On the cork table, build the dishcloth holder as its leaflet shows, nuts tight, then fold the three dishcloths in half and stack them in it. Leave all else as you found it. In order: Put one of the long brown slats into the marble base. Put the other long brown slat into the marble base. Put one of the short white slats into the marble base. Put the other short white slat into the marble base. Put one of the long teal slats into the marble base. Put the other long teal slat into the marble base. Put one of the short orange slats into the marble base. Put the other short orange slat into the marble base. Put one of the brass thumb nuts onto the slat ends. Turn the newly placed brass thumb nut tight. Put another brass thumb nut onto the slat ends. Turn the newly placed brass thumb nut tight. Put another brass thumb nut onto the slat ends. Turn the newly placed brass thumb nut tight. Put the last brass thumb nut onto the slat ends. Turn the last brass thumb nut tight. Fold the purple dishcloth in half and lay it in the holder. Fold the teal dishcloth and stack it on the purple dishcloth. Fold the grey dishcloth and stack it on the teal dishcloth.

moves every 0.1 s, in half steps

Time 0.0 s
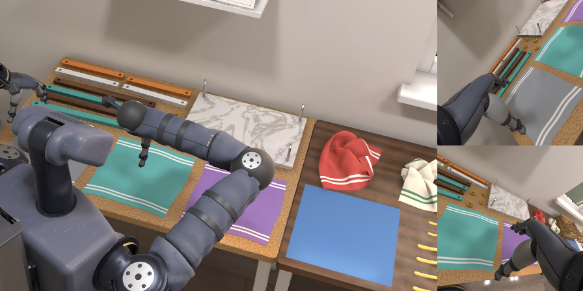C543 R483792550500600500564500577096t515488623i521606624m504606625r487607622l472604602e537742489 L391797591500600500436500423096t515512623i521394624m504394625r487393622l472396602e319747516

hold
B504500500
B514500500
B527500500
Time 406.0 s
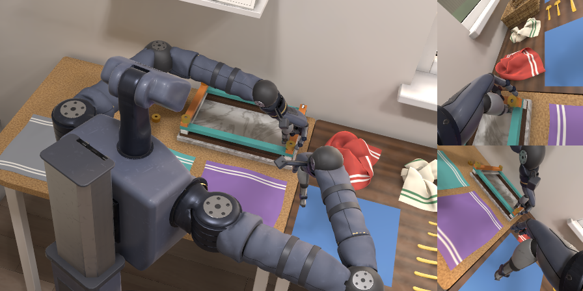C543 R577801535500600500497500600096t515488623i521606624m504606625r487607622l472604602e591767433 L578817591500600500405500469003t498466625i531439626m507456571r490459564l479459557e480764614

Lt502507500i498494500
Lt509509500i490492500
Lt515508500i486493500
Lt513504500i487497500
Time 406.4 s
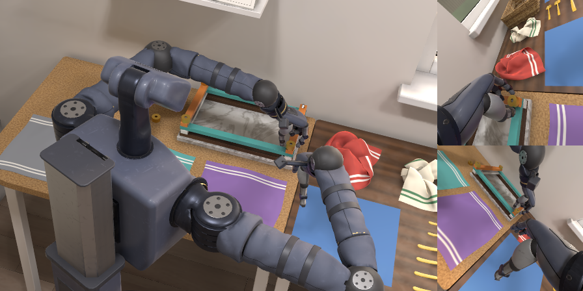C543 R577801535500600500497500600096t515488623i521606624m504606625r487607622l472604602e591767433 L578817591500600500405500469016t509475625i520431626m507456571r490459564l479459557e480764614

Lt509497499i493504499
Lt504487497i498513497
Lt503482496i502518496
Lt498484496i502517495
Lt498484496i503516495
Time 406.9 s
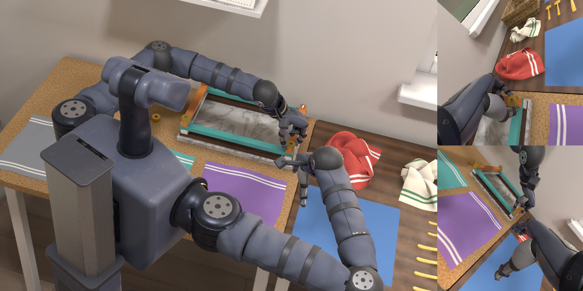C543 R577801535500600500497500600096t515488623i521606624m504606625r487607622l472604602e591767433 L578817591500600500405500469010t514471624i516435625m507456571r490459564l479459557e480764614

Li503517495
Lt498483496i504517495
Lt498482496i504517494
Lt499481496i504518494
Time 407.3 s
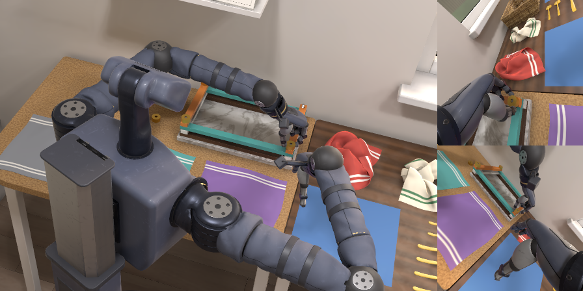C543 R577801535500600500497500600096t515488623i521606624m504606625r487607622l472604602e591767433 L578817591500600500405500469009t509470624i520436626m507456571r490459564l479459557e480764614

Lt500480496
Lt502481497i500519494
Lt503481497
Lt496499500i503503500
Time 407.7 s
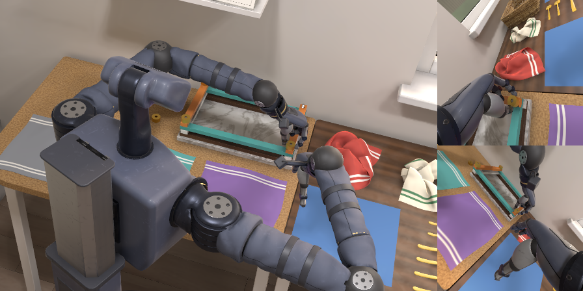C543 R577801535500600500497500600096t515488623i521606624m504606625r487607622l472604602e591767433 L578817591500600500405500469002t502465624i528440625m507456571r490459564l479459557e480764614

Lt495502500i503499500
Lt495504500i503498500
Lt500506500i500496500
Lt507508500i493493500
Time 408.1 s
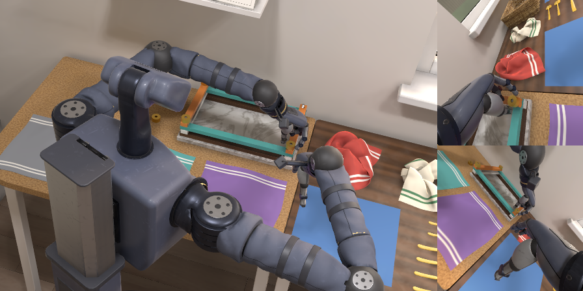C543 R577801535500600500497500600096t515488623i521606624m504606625r487607622l472604602e591767433 L578817591500600500405500469006t497468624i531438625m507456571r490459564l479459557e480764614

Lt514509500i487492500
Lt515507500i486494500
Lt511500499i491501499
Lt505490498i496510498
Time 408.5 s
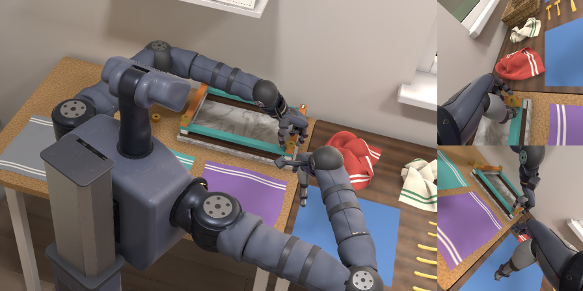C543 R577801535500600500497500600096t515488623i521606624m504606625r487607622l472604602e591767433 L578817591500600500405500469017t513476624i517431625m507456571r490459564l479459557e480764614

Lt503483497i501517497
Lt498483497i502518496
Lt498484496
Lt498484496i503517495
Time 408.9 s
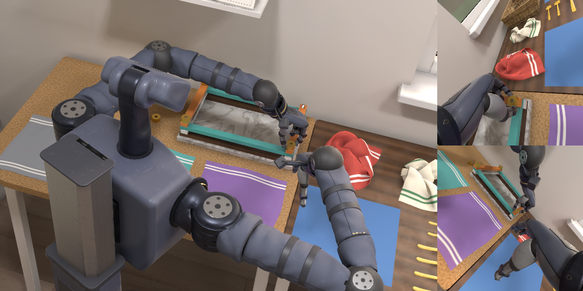C543 R577801535500600500497500600096t515488623i521606624m504606625r487607622l472604602e591767433 L578817591500600500405500469010t513471624i516435626m507456571r490459564l479459557e480764614

Lt498483495i504517494
Lt498482496i504518494
Lt498481496i503518494
Lt499480496i502518494
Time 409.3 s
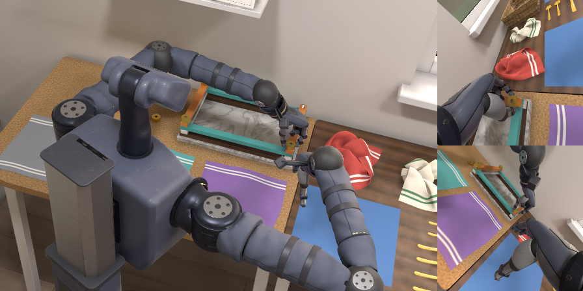C543 R577801535500600500497500600096t515488623i521606624m504606625r487607622l472604602e591767433 L578817591500600500405500469009t508470624i521436626m507456571r490459564l479459557e480764614

Lt501480497i502519495
hold
Lt496498500i504505500
Lt495501500i503501499
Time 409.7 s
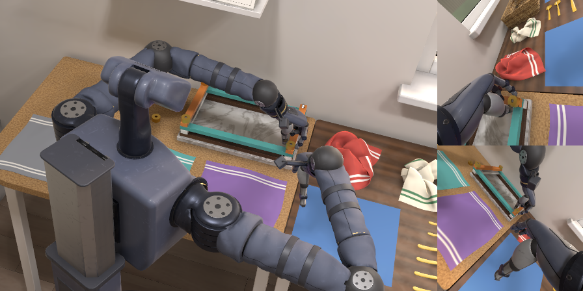C543 R577801535500600500497500600096t515488623i521606624m504606625r487607622l472604602e591767433 L578816591500600500405500469002t501465624i528439626m507456571r490459564l479459557e480764614

Lt495503500i504499499
Lt498504500i502498499
Lt504507500i496494500
Lt511508500i489492500
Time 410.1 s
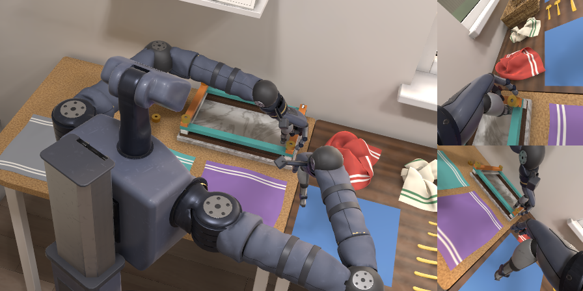C543 R577801535500600500497500600096t515488623i521606624m504606625r487607622l472604602e591767433 L578817591500600500405500469007t498469625i531437625m507456571r490459564l479459557e480764614

L500500500t515508500i485493500
Lt512503500i488498500
Lt508495499i494506499
Lt504485497i499515497
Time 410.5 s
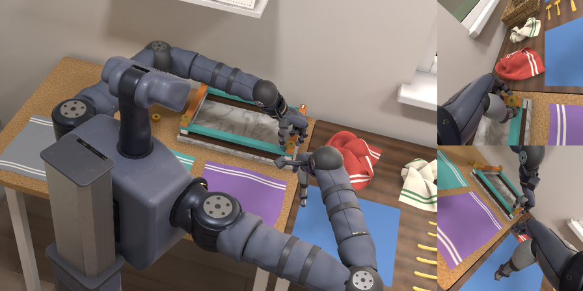C543 R577801535500600500497500600096t515488623i521606624m504606625r487607622l472604602e591767433 L578817591500600500405500469015t513474625i516432625m507456571r490459564l479459557e480764614

Lt503481496i502518496
Lt498484496i503517496
Lt498484496
Lt498483496i504517495
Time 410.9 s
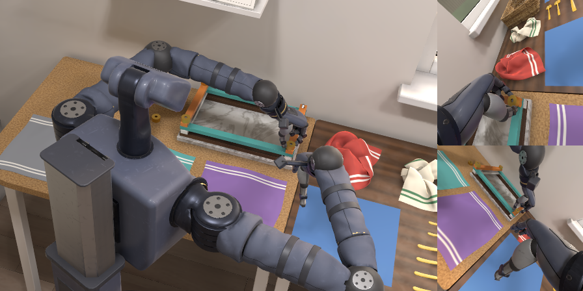C543 R577801535500600500497500600096t515488623i521606624m504606625r487607622l472604602e591767433 L578817591500600500405500469010t512471624i516435626m507456571r490459564l479459557e480764614

Lt498483495i504518494
Lt499481496
Lt500481496i502519494
Lt501481497i501519494
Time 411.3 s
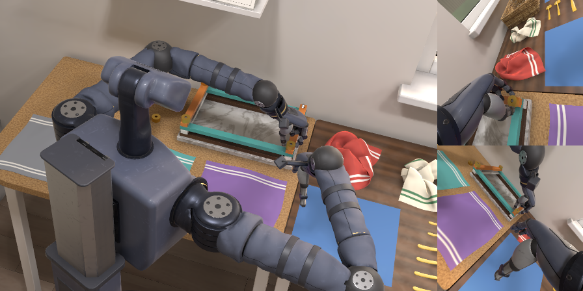C543 R577801535500600500497500600096t515488623i521606624m504606625r487607622l472604602e591767433 L578817591500600500405500469007t505468624i522436626m507456571r490459564l479459557e480764614

Lt503481497
Li498518494
Lt497501501i503502500
Lt495504501i505500500
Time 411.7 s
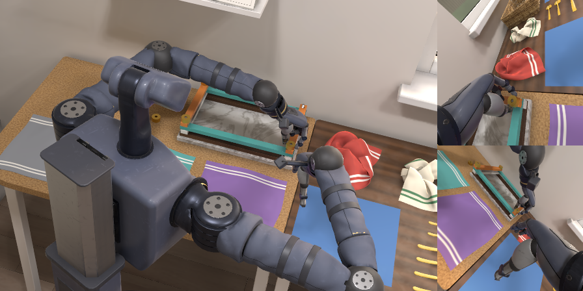C543 R577801535500600500497500600096t515488623i521606624m504606625r487607622l472604602e591767433 L578817591500600500405500469001t500463624i528439626m507456571r490459564l479459557e480764614

Li504499500
Lt501507500i499496499
Lt509508500i492493500
Lt515509500i487492500
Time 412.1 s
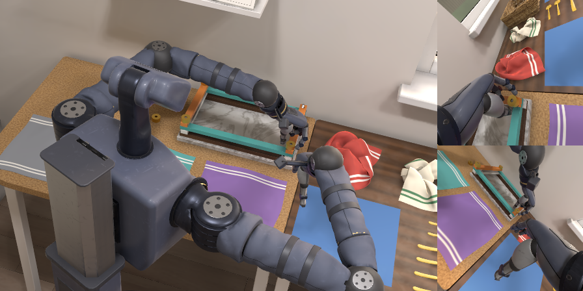C543 R577801535500600500497500600096t515488623i521606624m504606625r487607622l472604602e591767433 L578817591500600500405500469010t500470625i528435625m507456571r490459564l479459557e480764614

Lt515506500i487495500
Lt509499499i491502499
Lt504489498i497512498
Lt502482496i501518496
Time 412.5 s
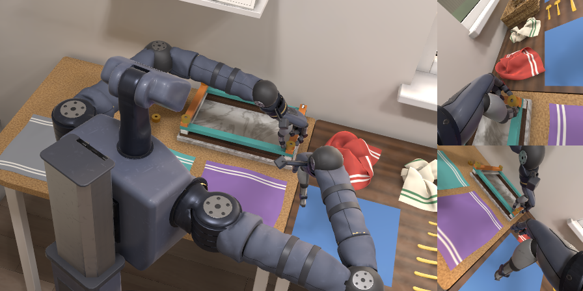C543 R577801535500600500497500600096t515488623i521606624m504606625r487607622l472604602e591767433 L578817591500600500405500469013t514473624i515433625m507456571r490459564l479459557e480764614

Lt498483496i502518496
Li503517495
Lt498483496i504517495
Lt499483496i505517495
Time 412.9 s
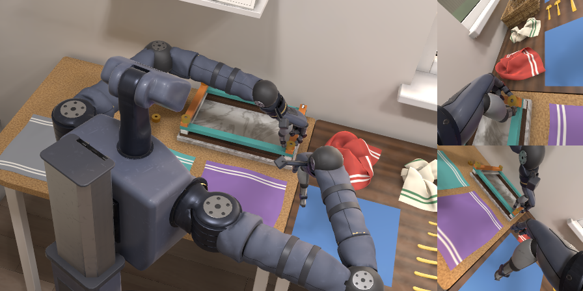C543 R577801535500600500497500600096t515488623i521606624m504606625r487607622l472604602e591767433 L578817591500600500405500469010t511471624i516435625m507456571r490459564l479459557e480764614

Lt499482496
Lt500481496i504518494
Lt501481497i502518494
Lt503481497i501519494
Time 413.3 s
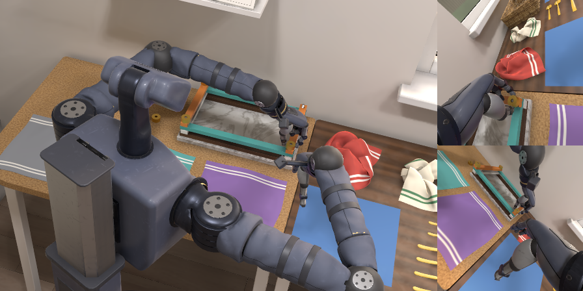C543 R577801535500600500497500600096t515488623i521606624m504606625r487607622l472604602e591767433 L578817591500600500405500469005t504466624i524437626m507456571r490459564l479459557e480764614

hold
Lt497500501i503503500
Lt496503501i503500500
Lt496505501i504499500
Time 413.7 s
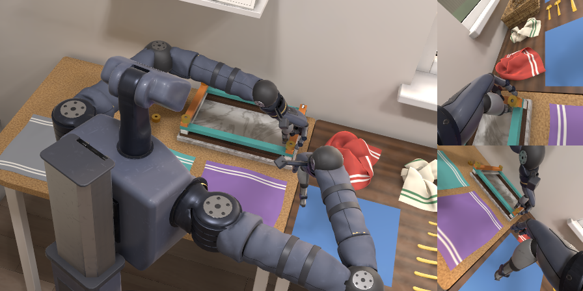C543 R577801535500600500497500600096t515488623i521606624m504606625r487607622l472604602e591767433 L578817591500600500405500469002t498465625i529439626m507456571r490459564l479459557e480764614

Lt500505500i501497500
Lt506508500i495494500
Lt512509500i488492500
Lt515508500i486494500
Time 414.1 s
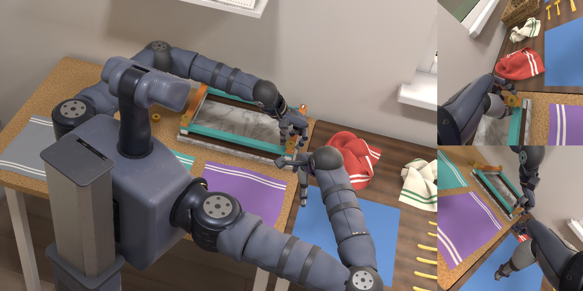C543 R577801535500600500497500600096t515488623i521606624m504606625r487607622l472604602e591767433 L578817591500600500405500469012t503472625i526433626m507456571r490459564l479459557e480764614

Lt511502499i489499499
Lt507492498i495508498
Lt503484497i500516497
Lt502482496i502518496
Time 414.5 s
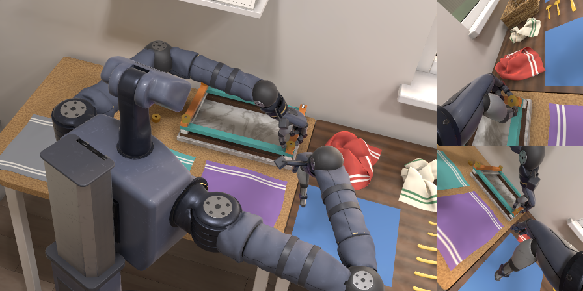C543 R577801535500600500497500600096t515488623i521606624m504606625r487607622l472604602e591767433 L578817591500600500405500469012t514472624i515434625m507456571r490459564l479459557e480764614

Lt498483496
Li503517495
Lt498483496i504517495
Lt499482496i505517495
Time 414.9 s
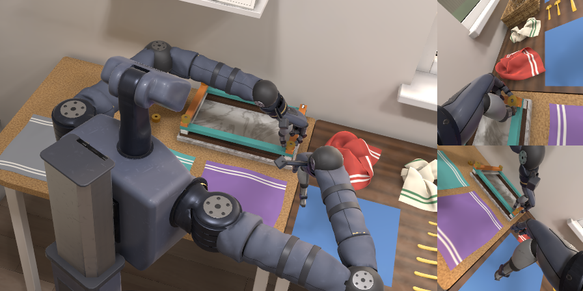C543 R577801535500600500497500600096t515488623i521606624m504606625r487607622l472604602e591767433 L578817591500600500405500469010t510471624i516436626m507456571r490459564l479459557e480764614

Lt499481496
Lt500481496i503518494
Lt502481497i501518494
Li500519494
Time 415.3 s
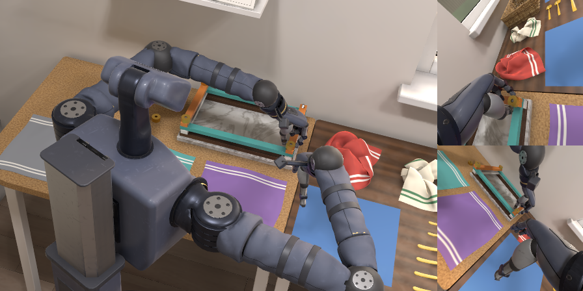C543 R577801535500600500497500600096t515488623i521606624m504606625r487607622l472604602e591767433 L578817592500600500405500469003t503465624i524438626m507456571r490459564l479459557e480764614

Lt506484498
Lt497502501i504502500
Lt496505501i506499500
Lt497506501i504498500
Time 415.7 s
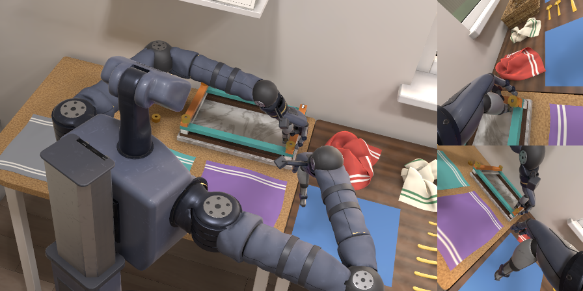C543 R577801535500600500497500600096t515488623i521606624m504606625r487607622l472604602e591767433 L578817591500600500405500469002t498465624i530439626m507456571r490459564l479459557e480764614

Lt503508500i498495499
Lt510509500i490492500
Lt515508500i486493500
L500500500t513505499i487496500
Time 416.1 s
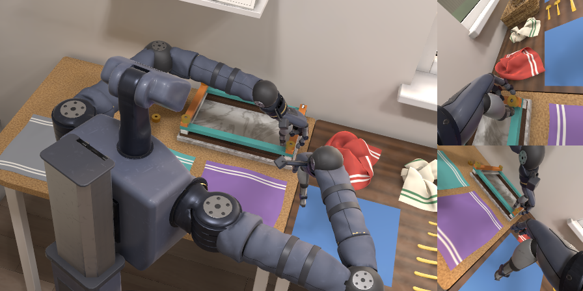C543 R577801535500600500497500600096t515488623i521606624m504606625r487607622l472604602e591767433 L578817591500600500405500469015t506474625i523432626m507456571r490459564l479459557e480764614

Lt508497499i493504499
Lt504487497i498513497
Lt503482496i502518496
Lt498483496i502517496
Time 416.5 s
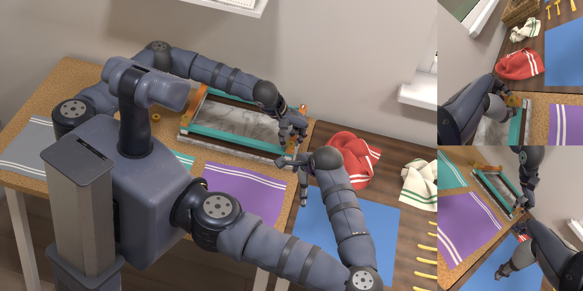C543 R577801535500600500497500600096t515488623i521606624m504606625r487607622l472604602e591767433 L578817591500600500405500469012t514472624i515435625m507456571r490459564l479459557e480764614

Li503517495
Lt498483496i504517495
Lt499482496
Lt499481496i504517495
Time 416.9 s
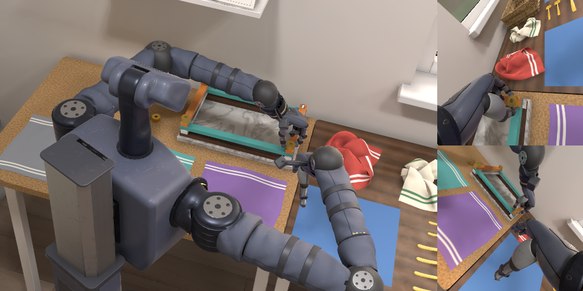C543 R577801535500600500497500600096t515488623i521606624m504606625r487607622l472604602e591767433 L578817591500600500405500469010t509471624i519436626m507456571r490459564l479459557e480764614

Lt500480496i503518494
hold
Lt503481497i500518494
Lt505482498i498518495
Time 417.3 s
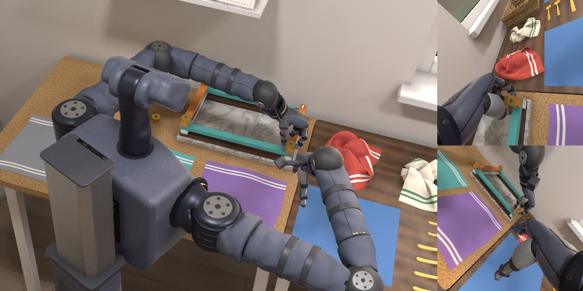C543 R577801535500600500497500600096t515488623i521606624m504606625r487607622l472604602e591767433 L578817591500600500405500469004t502466624i526439625m507456571r490459564l479459557e480764614

Lt497499500i504502500
Lt496502500i505499500
Lt496504500i504497500
Lt500506500i500495500
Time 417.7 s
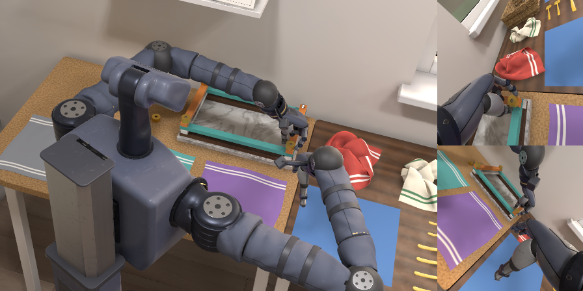C543 R577801535500600500497500600096t515488623i521606624m504606625r487607622l472604602e591767433 L578817591500600500405500469004t498466624i531439625m507456571r490459564l479459557e480764614

Lt507508500i493493500
Lt514509500i487492500
Lt515507500i486494500
Lt510500500i490500500
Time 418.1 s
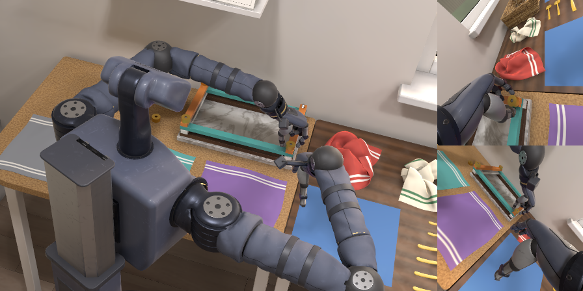C543 R577801535500600500497500600096t515488623i521606624m504606625r487607622l472604602e591767433 L578817591500600500405500469017t510475624i520431626m507456571r490459564l479459557e480764614

Lt505490498i496510498
Lt503483496i501517496
Lt498483496i502518495
Lt498484496i503516495
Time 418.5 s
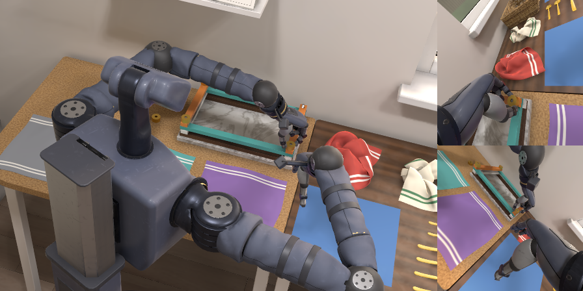C543 R577801535500600500497500600096t515488623i521606624m504606625r487607622l472604602e591767433 L578817591500600500405500469010t514471624i516435625m507456571r490459564l479459557e480764614

Li503516495
Lt498483496i504516495
Lt499482496i504517495
Lt499481496i504517495
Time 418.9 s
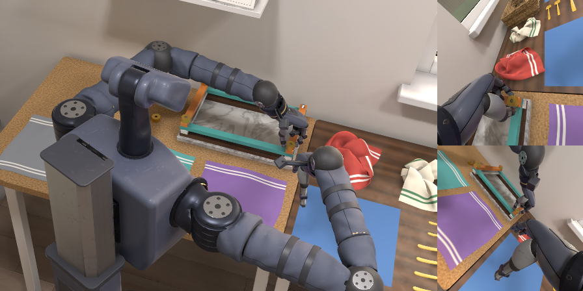C543 R577801535500600500497500600096t515488623i521606624m504606625r487607622l472604602e591767433 L578817591500600500405500469009t509470624i519436625m507456571r490459564l479459557e480764614

Lt500481497i503518495
Lt502481497i501518495
Lt503481497i499518494
Lt496498500i503503500
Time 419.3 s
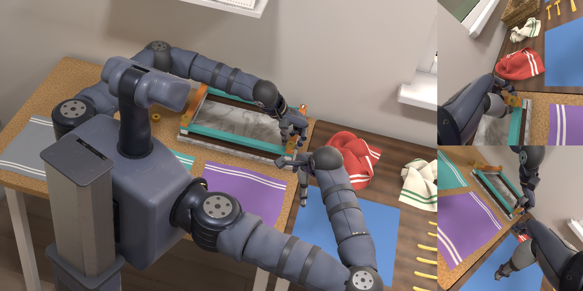C543 R577801535500600500497500600096t515488623i521606624m504606625r487607622l472604602e591767433 L578817591500600500405500469002t503465625i528440626m507456571r490459564l479459557e480764614

Lt495501500i503500500
Lt494503500i503498500
Lt497504500i501497500
Lt504507500i496493500
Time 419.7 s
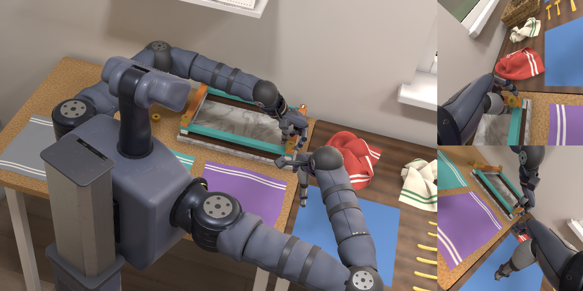C543 R577801535500600500497500600096t515488623i521606624m504606625r487607622l472604602e591767433 L578817591500600500405500469005t497468625i531439626m507456571r490459564l479459557e480764614

Lt511508500i489492500
Lt516508500i486493500
Lt512503499i488498499
Lt507495499i494506499
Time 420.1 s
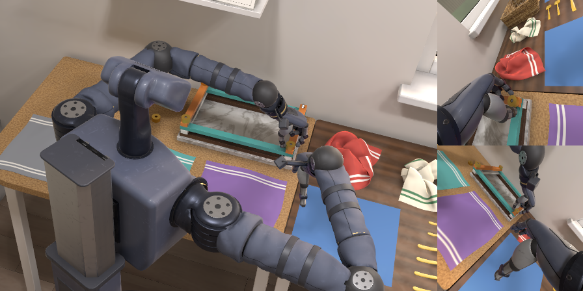C543 R577801535500600500497500600096t515488623i521606624m504606625r487607622l472604602e591767433 L578817591500600500405500469017t512476625i517431626m507456571r490459564l479459557e480764614

Lt503485497i499514497
Lt503482496i502518496
Lt499484496i503517495
Lt498484496
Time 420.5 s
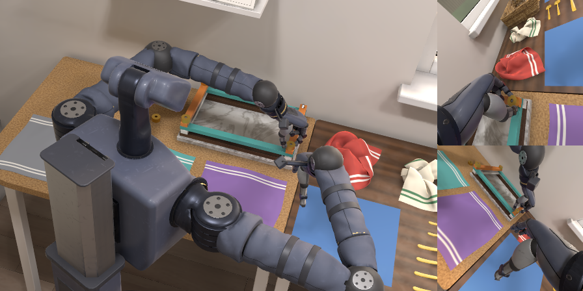C543 R577801535500600500497500600096t515488623i521606624m504606625r487607622l472604602e591767433 L578817591500600500405500469010t513471624i516435625m507456571r490459564l479459557e480764614

Li504516495
Lt498483496i504517495
Lt497482496i504517495
Lt498481496i503518494
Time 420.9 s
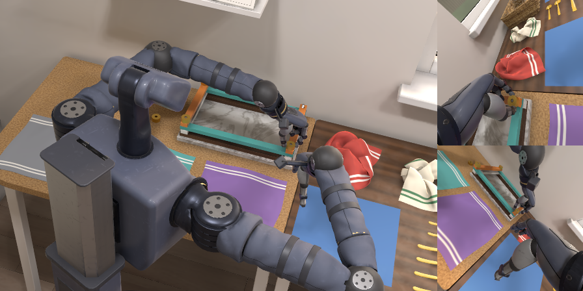C543 R577801535500600500497500600096t515488623i521606624m504606625r487607622l472604602e591767433 L578817591500600500405500469008t509470625i521436626m507456571r490459564l479459557e480764614

Lt499480496i502518494
Lt500480497i500519495
hold
Lt493498499i503502500
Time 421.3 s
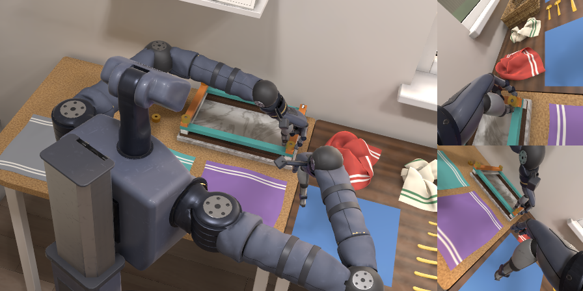C543 R577801535500600500497500600096t515488623i521606624m504606625r487607622l472604602e591767433 L578817591500600500405500468003t504467626i528440626m507456571r490459564l479459557e480764614

Lt492501499i504499499
Lt493502499i504498499
Lt500505500i499495500
Lt508508500i492492500
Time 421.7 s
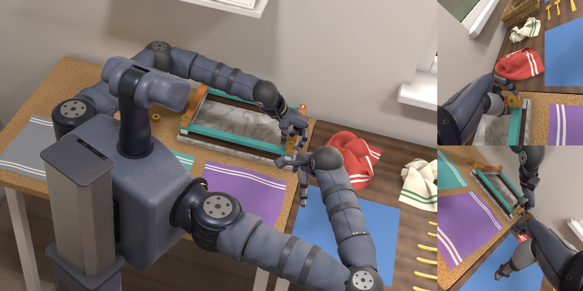C543 R577801535500600500497500600096t515488623i521606624m504606625r487607622l472604602e591767433 L578817591500600500405500469008t498469625i530437625m507456571r490459564l479459557e480764614

Lt514508500i486492500
Lt514506500i486495500
Lt510498499i492502499
Lt505489498i497512498
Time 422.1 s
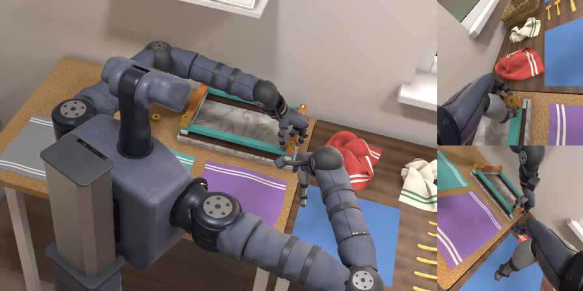C543 R577801535500600500497500600096t515488623i521606624m504606625r487607622l472604602e591767433 L578817591500600500405500469015t514474624i516432625m507456571r490459564l479459557e480764614

Lt503482496i501518496
Lt498483496i502517496
hold
hold
Lt498484496i504516495
